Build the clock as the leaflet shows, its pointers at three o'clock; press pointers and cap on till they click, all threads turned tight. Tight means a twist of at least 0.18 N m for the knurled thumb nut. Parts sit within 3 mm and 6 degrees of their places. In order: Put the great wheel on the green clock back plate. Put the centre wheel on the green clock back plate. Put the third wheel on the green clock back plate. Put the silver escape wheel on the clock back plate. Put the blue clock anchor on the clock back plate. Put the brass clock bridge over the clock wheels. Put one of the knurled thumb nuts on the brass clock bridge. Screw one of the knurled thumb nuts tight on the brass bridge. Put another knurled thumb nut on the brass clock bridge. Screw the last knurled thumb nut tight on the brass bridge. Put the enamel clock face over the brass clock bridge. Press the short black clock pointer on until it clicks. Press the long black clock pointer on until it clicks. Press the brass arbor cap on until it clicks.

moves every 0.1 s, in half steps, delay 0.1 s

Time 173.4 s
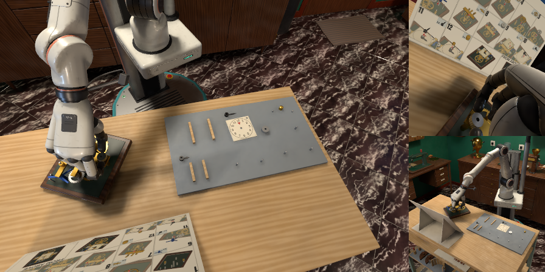C561 R436649313499600500496500400010t512544655i538586656m509563602r486559590l469558582e447535435

Rt498506499i501494499
Rt503507499i496494498
Rt505507499i496494498
Rt505504500i497496499
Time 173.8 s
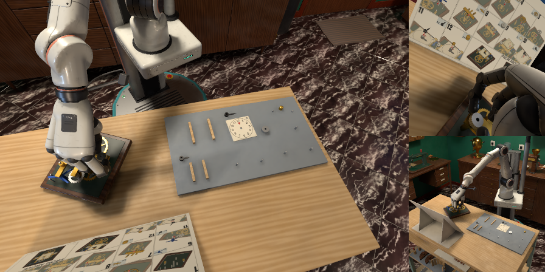C561 R436649313500600500496500400000t511550654i538580655m509563602r486559590l469558582e447535435

Rt505502499i497497499
Rt506501499i495498499
Rt508501498i495498498
Rt509501498i494498498
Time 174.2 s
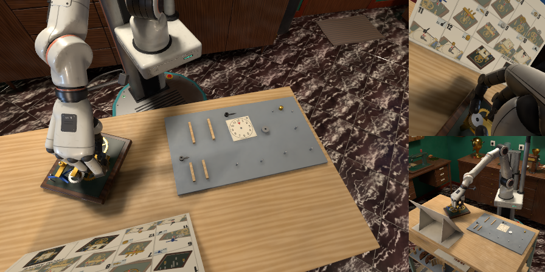C561 R436649313499600500496500400003t513548655i535581656m509563602r486559590l469558582e447535435

Rt509502498i494498498
Rt509503498i494497498
Rt509505498i496497498
hold
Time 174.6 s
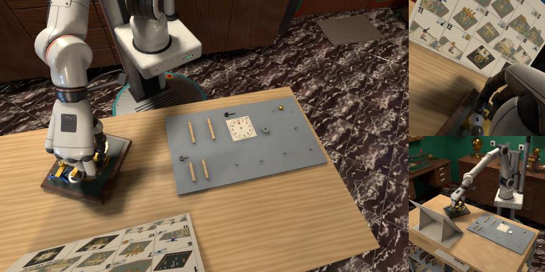C561 R436649313500600500496500400008t523544654i526584656m509563602r486559590l469558582e447535435

Rt504499500i499502500
Rt503496500i499505500
Rt501496500
Rt494498500i504502500
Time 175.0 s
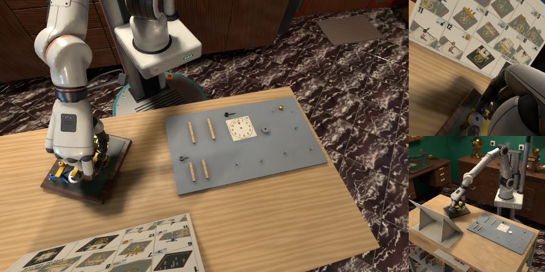C561 R436649313500600500496500400013t527541655i525588656m509563602r486559590l469558582e447535435

Rt488501500i511499500
Rt485505500i514495500
Rt489507500i511494500
Rt495507499i503494499
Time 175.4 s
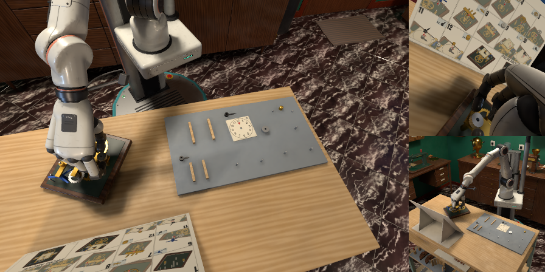C561 R436649313500600500496500400010t512543655i539586656m509563602r486559590l469558582e447535435

Rt502507499i498494498
Rt505507499i496493498
Rt505504500i496495499
Rt505503499
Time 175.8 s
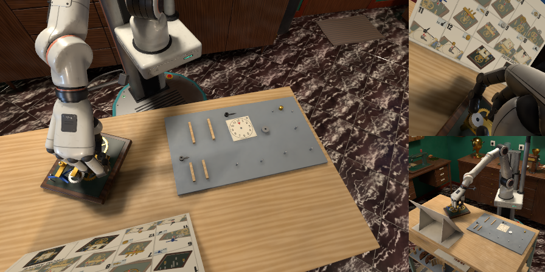C561 R436649313500600500496500400000t511550655i538580656m509563602r486559590l469558582e447535435

Rt505502499i496497499
Rt507502498i495498498
Rt508502499i494498498
Rt510502498i494498498
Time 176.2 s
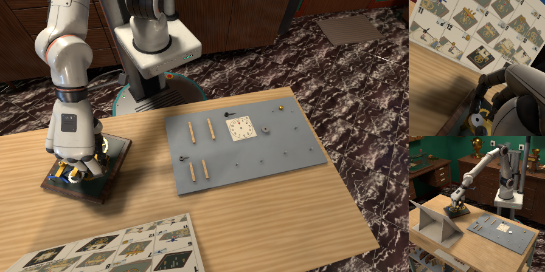C561 R436649313500600500496500400004t514547655i535582656m509563602r486559590l469558582e447535435

Rt510503498i494497498
Rt510504498i495497498
hold
Rt504500500i498501500
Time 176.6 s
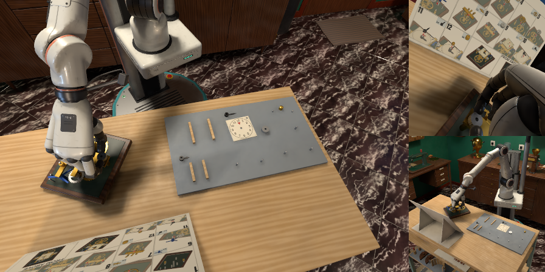C561 R435649313500600500497500400009t524544655i526585656m509563602r486559590l469558582e447535435

Rt503497500i499503500
Rt502496499i499504499
Rt498497499i502503499
Rt491500500i508501500
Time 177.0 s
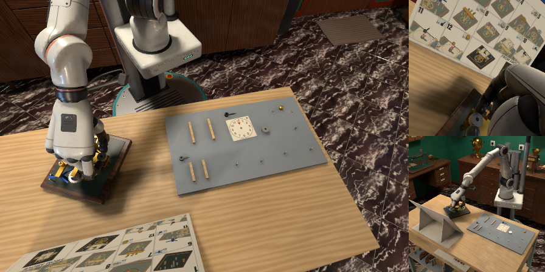C561 R436649313500600500496500400015t525540654i526589656m509563602r486559590l469558582e447535435

Rt486504500i513497500
Rt486506500i513494500
Rt492506500i507494500
Rt499507499i500494499
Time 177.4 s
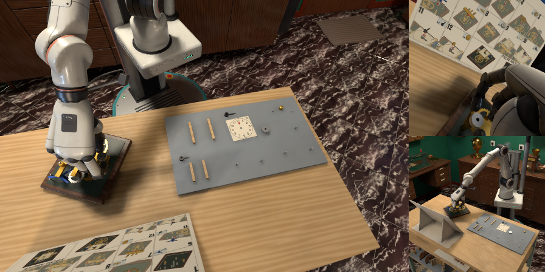C561 R436649313499600500496500400006t509546654i541584656m509563602r486559590l469558582e447535435

Rt504507499i496493499
Rt505507499i496494498
Rt505504500i496496499
Rt506503499i496497498
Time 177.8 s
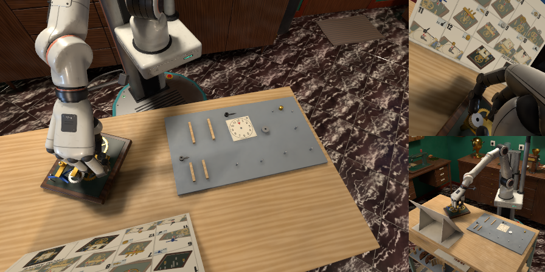C561 R436649313500600500496500400001t511549655i538581656m509563602r486559590l469558582e447535435

Rt507502498i495497498
Rt508502498i494498498
Rt509502498i494498497
Rt510503498i494497497
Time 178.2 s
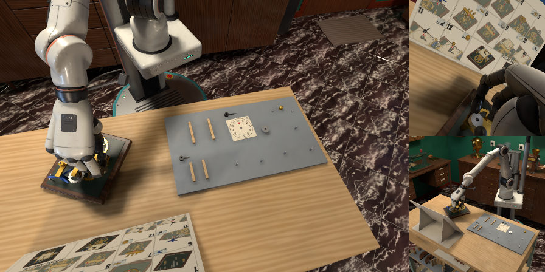C561 R436649313500600500496500400006t515546655i533583657m509563602r486559590l469558582e447535435

Rt509504498i494496498
Rt508505498
Rt506505498
Rt503498500i500502500
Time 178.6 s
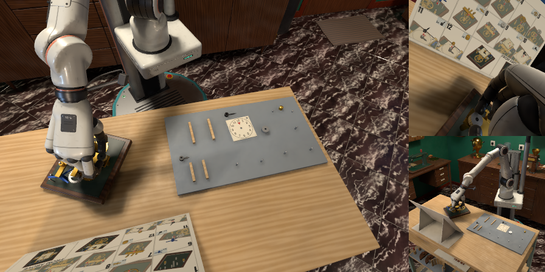C561 R435649313500600500496500400008t525544655i525585656m509563602r486559590l469558582e447535435

Rt502495500i500505500
Rt499496500
Rt493498500i505502500
Rt487502500i511498500
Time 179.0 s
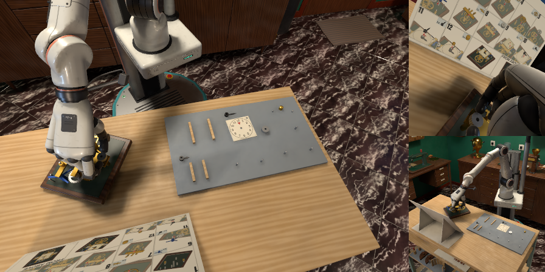C561 R436649313500600500496500400015t525540655i526589656m509563602r486559590l469558582e447535435

Rt485505500i514495500
Rt490507499i510494499
Rt497507499i503494499
Rt503507499i497493499
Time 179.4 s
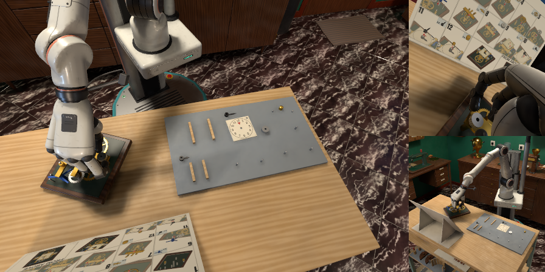C561 R436649313499600500496500400004t509547654i541583656m509563602r486559590l469558582e447535435

Rt505507499i495493498
Rt505504500i496496499
hold
Rt506502499i496497498
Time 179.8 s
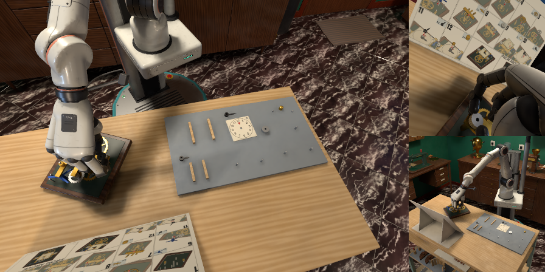C561 R436649313499600500496500400001t511550655i538581656m509563602r486559590l469558582e447535435

Rt507501498i495498498
Rt509501498i494498498
Rt509502498i494498498
R501500501t509503498i494497498
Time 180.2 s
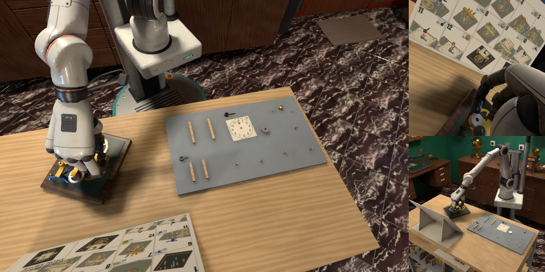C561 R436649313499600500496500400006t519546655i531584656m509563602r486559590l469558582e447535435

Rt508504498i495497498
Rt507505498
Rt504499500i499502500
Rt502496500i499505500
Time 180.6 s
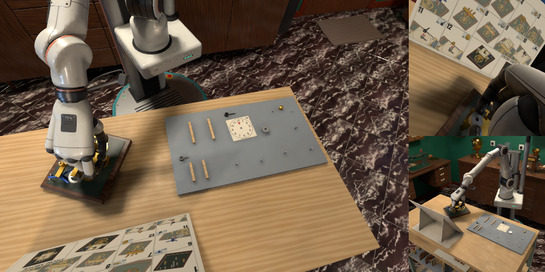C561 R436649313500600500496500400008t525544654i526584656m509563602r486559590l469558582e447535435

Rt501496500i499505500
Rt496497500i503503500
Rt489500500i509499500
Rt485504500i514496500
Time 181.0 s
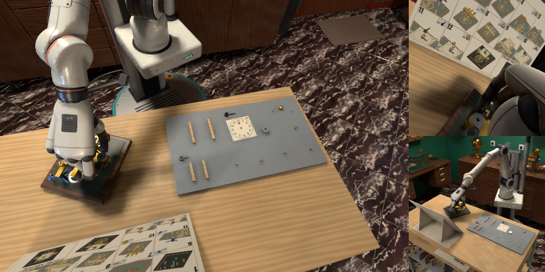C561 R436649313500600500496500400015t521540654i530589656m509563602r486559590l469558582e447535435

Rt487506500i512494500
Rt494507500i505494500
Rt501507500i499493499
Rt505507499i496493498
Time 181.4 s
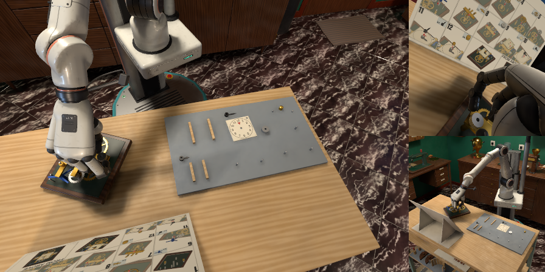C561 R436649313500600500496500400003t509548655i540581656m509563602r486559590l469558582e447535435

Rt505505499i496495498
Rt505503499
Rt505502499i496498499
Rt506502498i495498498
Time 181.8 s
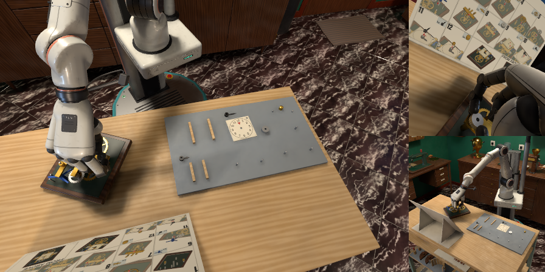C561 R436649313499600500496500400001t512549655i538580656m509563602r486559590l469558582e447535435

Rt508502498i495499498
Rt509502498i494498498
Rt510503498i494498498
Rt509504498i494497498
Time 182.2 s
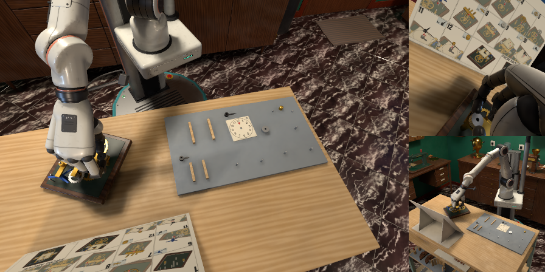C561 R436649313500600500496500400006t518545655i531583656m509563602r486559590l469558582e447535435

Rt508505498
Rt504500500i498501500
Rt503498500i500503500
Rt502496500i500505500
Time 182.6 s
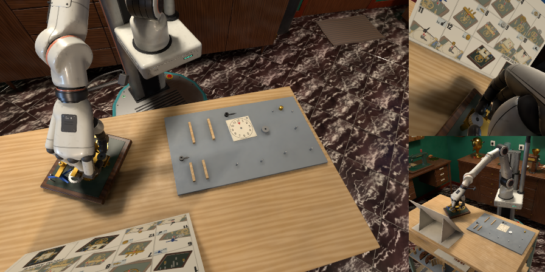C561 R436649313500600500496500400010t525543655i525586656m509563602r486559590l469558582e447535435

Rt498497500i501504500
Rt492499500i507501500
Rt486503500i512497500
Rt486506500i513494500
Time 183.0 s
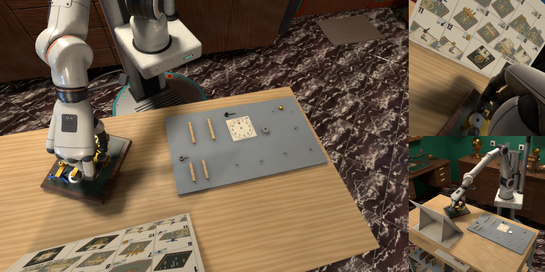C561 R436649313500600500496500400013t517541655i533588656m509563602r486559590l469558582e447535435

Rt491506499i508494499
Rt498506499i501494499
Rt503507499i496493499
Rt505507499i496494499
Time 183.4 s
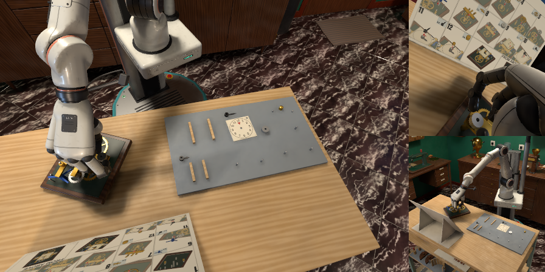C561 R436649313500600500496500400001t510549654i539580656m509563602r486559590l469558582e447535435

Rt505504499i497496499
Rt505503499i497497498
Rt506502499i496498498
Rt508501499i495499498
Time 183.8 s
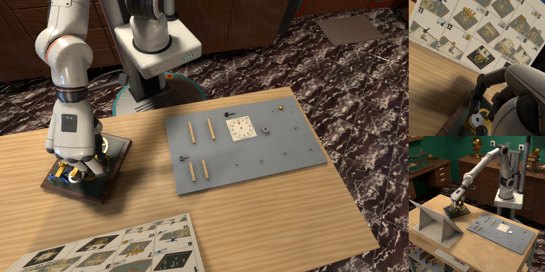C561 R436649313500600500496500400002t512549655i537581656m509563602r486559590l469558582e447535435

Rt509501498i494499498
Rt509502498i493498498
Rt510503498i494497498
Rt509504498i496497498
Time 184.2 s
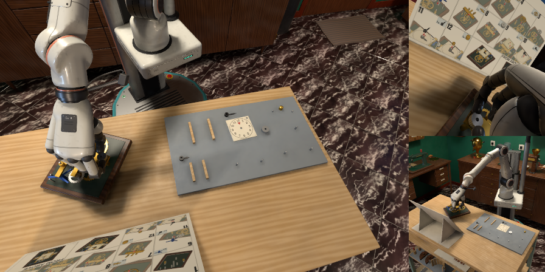C561 R436649313500600500496500400008t521544655i528584656m509563602r486559590l469558582e447535435

hold
Rt503499500i499502500
Rt502496500i499505500
Rt500496500
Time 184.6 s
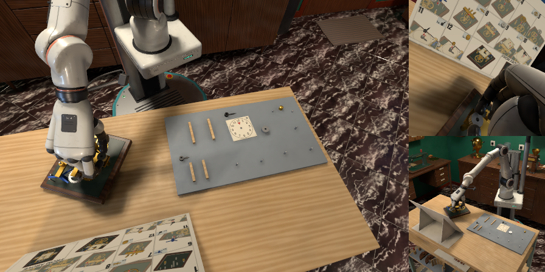C561 R436649313500600500496500400011t526542655i525587656m509563602r486559590l469558582e447535435

Rt494498500i504503500
Rt488501500i510499500
Rt485505500i514495500
Rt489507500i511493500
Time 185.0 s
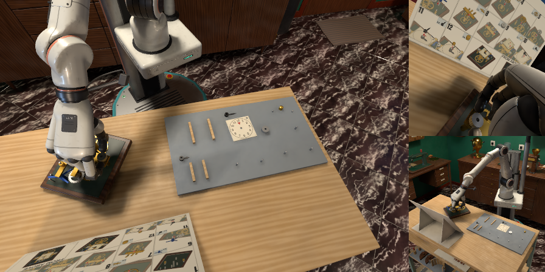C561 R436649313500600500496500400013t517541655i533588656m509563602r486559590l469558582e447535435

Rt496506500i504494500
Rt502507499i498494499
Rt504507499i495494498
Rt505505499
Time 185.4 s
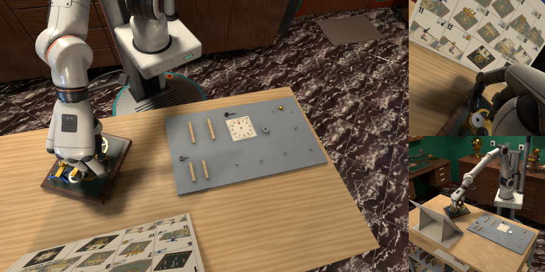C561 R436649313500600500496500400001t510549654i539580656m509563602r486559590l469558582e447535435

Rt505503499i497497499
Rt506502499i497498499
Rt507502498i495498498
Rt508502498i494498498
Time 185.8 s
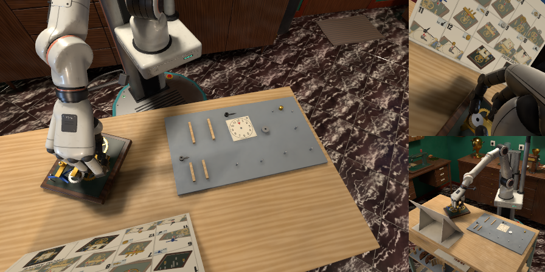C561 R436649313499600500496500400002t513548655i536581656m509563602r486559590l469558582e447535435

Rt509502498i494498498
Rt509503498i494498498
Rt509504498i495497498
Rt508505498
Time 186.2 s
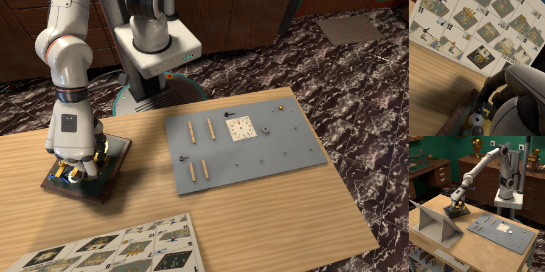C561 R436649313500600500496500400008t522544655i527584656m509563602r486559590l469558582e447535435

Rt504500500i498501500
Rt503497500i499504500
Rt501496500i499505500
Rt497497500i502503500
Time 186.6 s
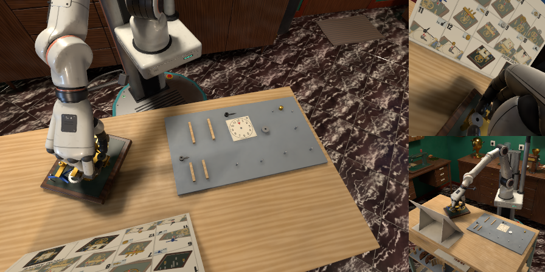C561 R436649313500600500496500400012t526542655i525587656m509563602r486559590l469558582e447535435

Rt490500500i508500500
Rt486504500i513496500
Rt487506500i513494500
Rt493506499i507494499
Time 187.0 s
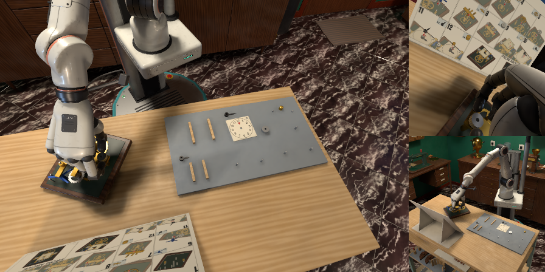C561 R436649313499600500496500400011t513543655i536587656m509563602r486559590l469558582e447535435

Rt499506499i500494499
Rt504507499i496494499
Rt505507499i496494499
Rt505504500i497496499
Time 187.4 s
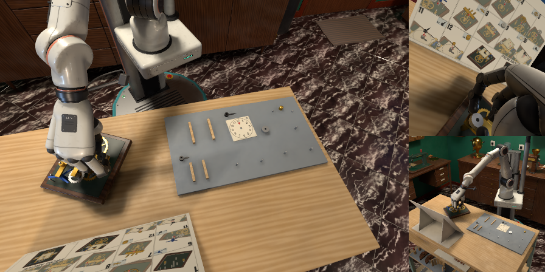C561 R436649313500600500496500400001t511549654i538580656m509563602r486559590l469558582e447535435

Rt505503499i497498498
Rt506502499i495498498
Rt508501498i494499498
Rt509502498i494498498
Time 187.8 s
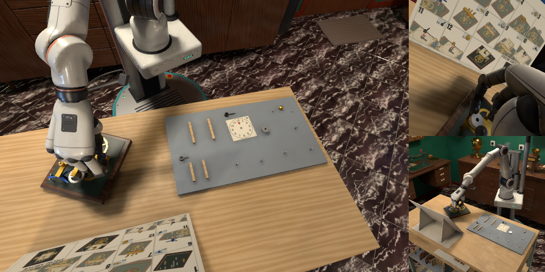C561 R436649313500600500496500400003t513548655i535582656m509563602r486559590l469558582e447535435

Rt510503498i494498498
Rt509504498i494497498
Rt508505498
Rt507505498
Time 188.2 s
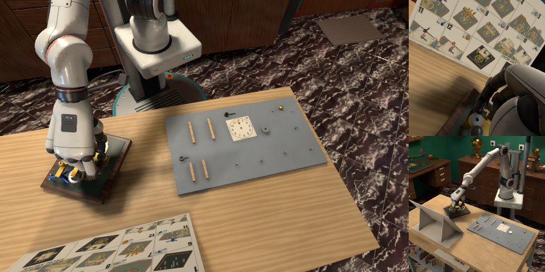C561 R436649313500600500496500400008t522544655i526585656m509563602r486559590l469558582e447535435

Rt504503499i500498499
Rt503499499i500502499
Rt502496500i499505500
hold
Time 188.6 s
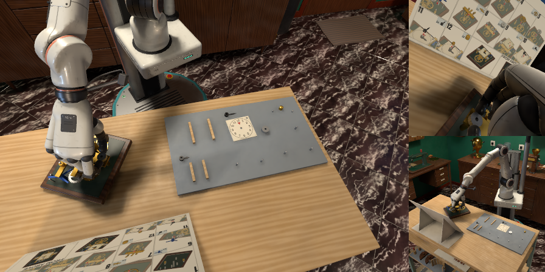C561 R436649313500600500496500400012t526542655i525587656m509563602r486559590l469558582e447535435

Rt500498500
Rt499499500i501501500
Rt498500500
Rt500501500i499500500
Rt500501500i499501500m500499502r500499502l500499501
Rt499502500i499502500m499500503r500498504
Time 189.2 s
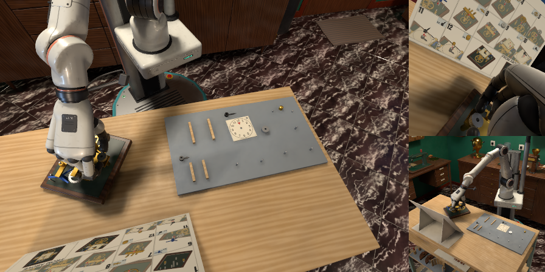C561 R436649313500600500496500400015t526540655i525590656m509563602r486559590l469558582e447535435

Rr500500502l500499501
Rt499506500i500495500m500500502r500500501l501499502
Ri501495500l501499502
Rt500499500i501495500
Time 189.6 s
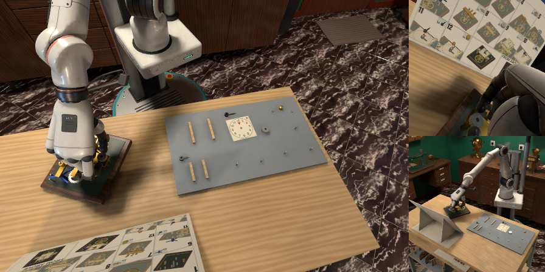C561 R436649313500600500496500400011t524543655i525589657m509562605r486557593l469556584e447535435

Ri501495500
Rt500500499i500499499
Rt500504498i500499498m500500498r500500498l501500498
R500500503t500505498i500498498m500499495r500500496l501501496
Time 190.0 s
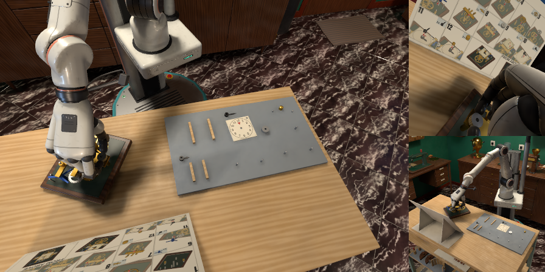C561 R436649313500600500496500400011t524542654i525586656m509562605r486557593l470556584e447535435

Rt500505499i500497499r500500496
Rm500500495r500500496l501501496
Rm500500495r500500496l500501497
Rm500500496r500501496l500501497
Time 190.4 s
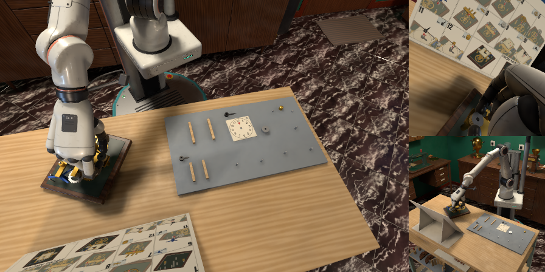C561 R436649313499600500496500400009t524544654i525586656m509562598r486557587l470557579e447535435

Rm500500496r500501496l500501497
hold
Rm500501497r499501497l500501497
hold
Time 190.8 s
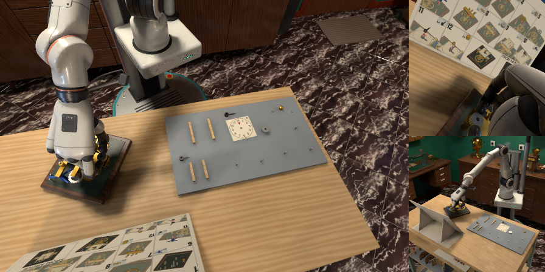C561 R436649313499600500496500400009t524544655i525586656m509562593r486558583l469558575e447535435

Rm500501498r500502498
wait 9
R501500501
hold
hold
Ri501496499m500500501r500500501l500500501
Rt500498500i500502500m500500503r500499502l500499502
Rt499495500i500505500m500500504r500499503l501499503
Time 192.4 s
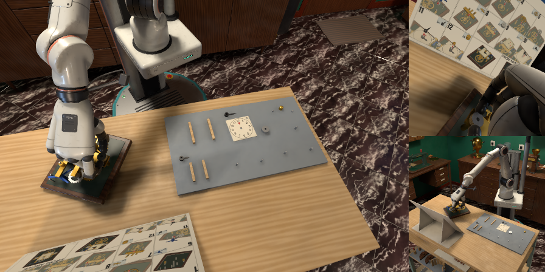C561 R436649313500600500496500400010t524543655i525586656m509563593r486560583l469559575e447535435

Rt496496500i504504500m500500504r500499503
R501498501t490500500i509501500m500500503r500500503l501500502
Rt487504500i513496500m500500503r500500503l500500502
Rt488506500i512494500l500500502
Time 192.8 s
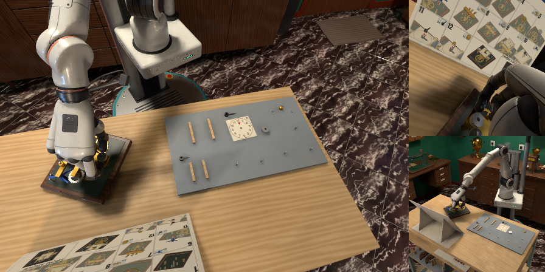C561 R436649313500600500496500400013t514541655i535589656m509563597r486559587l469558578e447535435

Rt494506500i505494500m500500502r500500502l500500502
Rt500506500i499494499
Rt504507499i495493498m500500501r500500501
Rt505505499m500500501r500500501l501500501
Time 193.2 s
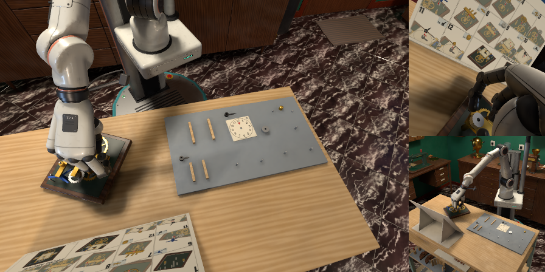C561 R436649313500600500496500400002t509549655i539581656m509563599r486559589l469558580e447535435

Rt504503499
Rt505502499i497498499m500500501
Rt506502499i496498499r500500501
Rt508501499i495499499m500500501
